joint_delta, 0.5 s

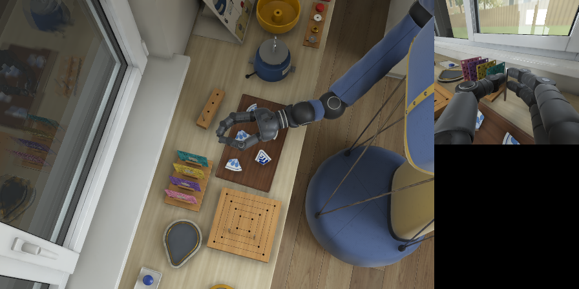R joints -6 22 -49 104 28 -3 102, 637 36 119, 92 39 -7, 39 -92 0, 1, tips 0 -13 176, 15 10 178, -15 11 178. Torso joints 914. Camera 506 577 1625, 9 -32 -94, -99 -15 -5

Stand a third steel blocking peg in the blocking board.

R500421441474511503428499t500509496i500493497m500492497
